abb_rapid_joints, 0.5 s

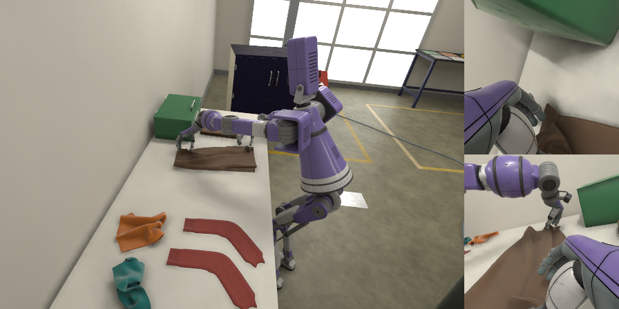R joints 60 49 -55 93 125 -48 -24, 432 -68 49, -45 68 -58, 77 62 14, 50, tips 15 14 125, 21 80 126, 4 80 125, -13 80 122. L joints 104 8 -100 35 46 -79 51, 668 232 38, -31 48 -82, -90 -42 10, 51, tips 15 -14 125, 21 -80 125, 4 -80 125, -13 -80 122. Torso joints 416. Base. Camera -389 1314 991, 46 -70 -54, -80 -60 9
T_ROB_R: MoveAbsJ [60.4,49.4,-54.8,92.6,125.4,-47.7,-23.8], vmax, fine, tool0;
T_ROB_R: g_MoveTo 50.4;
T_ROB_R: Set_thumb [15.2,14.2,124.7];
T_ROB_R: Set_index [21.1,79.6,125.7];
T_ROB_R: Set_middle [3.7,79.6,125.1];
T_ROB_R: Set_ring [-12.7,79.9,121.7];
T_ROB_L: MoveAbsJ [103.9,8.2,-99.5,34.8,46.4,-79.3,50.7], vmax, fine, tool0;
T_ROB_L: g_MoveTo 50.6;
T_ROB_L: Set_thumb [14.8,-13.9,124.5];
T_ROB_L: Set_index [20.9,-79.5,125.5];
T_ROB_L: Set_middle [4.0,-79.5,125.0];
T_ROB_L: Set_ring [-12.5,-79.9,121.7];
Set_torso [416.2];
Set_base [0.0,0.0,0.0];

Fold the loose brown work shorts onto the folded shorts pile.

T_ROB_R: MoveAbsJ [60.4,49.4,-54.7,92.4,125.6,-47.9,-24.0], vmax, fine, tool0;
T_ROB_R: g_MoveTo 50.3;
T_ROB_R: Set_thumb [15.0,13.7,124.7];
T_ROB_R: Set_index [21.0,79.7,125.5];
T_ROB_R: Set_middle [3.7,79.7,125.1];
T_ROB_R: Set_ring [-12.6,80.1,121.7];
T_ROB_L: MoveAbsJ [103.9,7.7,-99.5,34.1,46.4,-79.2,50.4], vmax, fine, tool0;
T_ROB_L: g_MoveTo 51.0;
T_ROB_L: Set_thumb [14.8,-14.0,124.5];
T_ROB_L: Set_index [20.9,-80.0,125.7];
T_ROB_L: Set_middle [4.0,-79.6,125.0];
T_ROB_L: Set_ring [-12.3,-79.7,121.1];
Set_base [0.0,0.1,0.0];
